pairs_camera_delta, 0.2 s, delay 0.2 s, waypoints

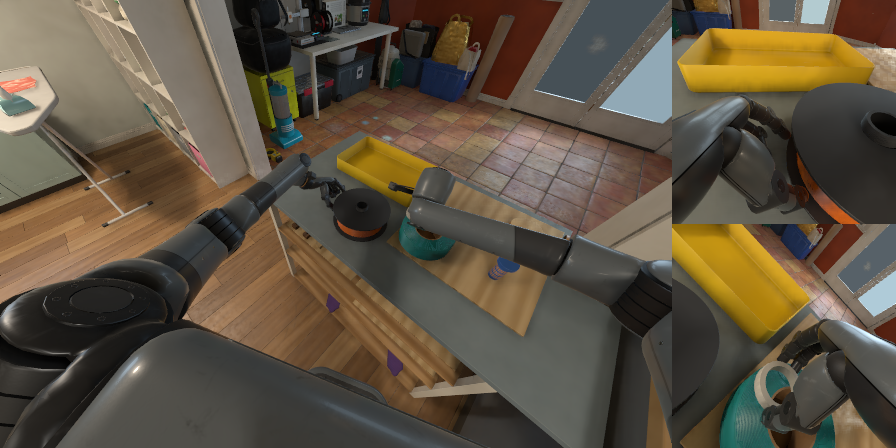R 255 -39 705, 1 63 78, 49 -68 54, 52, tips 16 12 124, 27 81 124, 6 81 125, -14 43 56. L 9 -85 852, 51 78 37, -53 62 -58, 39, tips 17 -8 123, 27 -84 125, 6 -44 75, -13 -40 67. Base. Camera 1438, 0 -63 -78

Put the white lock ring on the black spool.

R: position x=-86 y=-26 z=+15 rotation rx=-0.3 ry=-13.6 rz=-16.6 grip=-15 thumb thumb_x=+1 thumb_y=+16 thumb_z=-2 index index_x=-1 index_y=-9 index_z=-1 middle middle_x=+0 middle_y=-7 middle_z=-2 ring ring_x=+0 ring_y=-2 ring_z=+1 | L: position x=+0 y=+0 z=+0 rotation rx=+0.0 ry=-0.2 rz=-0.2 grip=+1 thumb thumb_x=+0 thumb_y=+0 thumb_z=+0 index index_x=+0 index_y=+0 index_z=+0 middle middle_x=+0 middle_y=+0 middle_z=-1 ring ring_x=+0 ring_y=+0 ring_z=-1 | base forward=+0 left=+0 turn_left=+0.0
